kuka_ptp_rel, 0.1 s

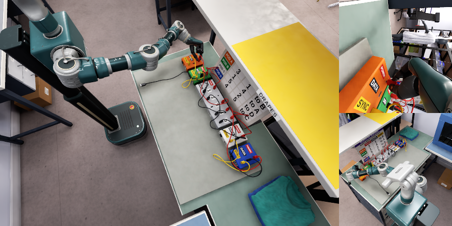R joints 75 -1 -95 44 25 -85 37, 714 -68 895, -4 -77 -64, 100 0 -5, 0, tips 17 37 124, 16 57 125, 7 45 63, -10 43 56, -22 42 51. Torso joints 704. Base. Camera 325 -691 1723, 9 37 -92, 94 -35 -5

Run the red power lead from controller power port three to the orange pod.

PTP_REL {A1 -0.13, A2 -0.14, A3 -0.02, A4 -0.42, A5 -0.06, A6 0.28, A7 -0.04}
